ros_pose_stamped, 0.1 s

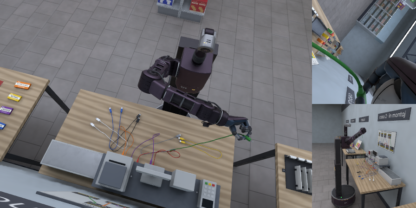R 459 232 1510, 72 68 -10, -69 73 0, 2, tips 16 27 91, 15 47 92, 6 38 53, -8 35 47, -18 35 43. Base. Camera 738 -122 2210, -43 -4 -90, -22 97 6
pose: {position: {x: 0.4594, y: 0.2315, z: 1.5096}, orientation: {x: -0.275, y: 0.689, z: 0.248, w: 0.623}}
gripper: {position: 0.0024}
thumb: {thumb_x: 0.0159, thumb_y: 0.0275, thumb_z: 0.0910}
index: {index_x: 0.0153, index_y: 0.0472, index_z: 0.0923}
middle: {middle_x: 0.0057, middle_y: 0.0377, middle_z: 0.0531}
ring: {ring_x: -0.0082, ring_y: 0.0352, ring_z: 0.0473}
little: {little_x: -0.0185, little_y: 0.0353, little_z: 0.0426}
base: {forward: 0.0000, left: 0.0000, turn_left: 0.000}

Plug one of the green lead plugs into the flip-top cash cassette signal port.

pose: {position: {x: 0.4596, y: 0.2316, z: 1.5466}, orientation: {x: -0.274, y: 0.685, z: 0.249, w: 0.627}}
gripper: {position: 0.0000}
thumb: {thumb_x: 0.0185, thumb_y: 0.0512, thumb_z: 0.0740}
index: {index_x: 0.0214, index_y: 0.0246, index_z: 0.0731}
middle: {middle_x: 0.0058, middle_y: 0.0377, middle_z: 0.0530}
ring: {ring_x: -0.0082, ring_y: 0.0353, ring_z: 0.0472}
little: {little_x: -0.0182, little_y: 0.0353, little_z: 0.0424}
